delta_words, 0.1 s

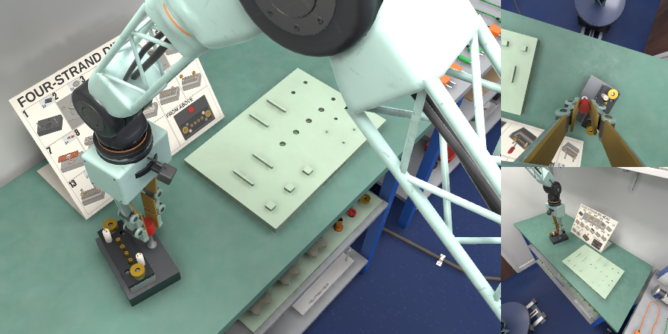R -196 917 572, 0 100 0, -57 0 -82, 27. Camera 1041, 0 79 61, 100 0 0

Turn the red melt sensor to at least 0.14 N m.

R left 1 cw 21 close 27
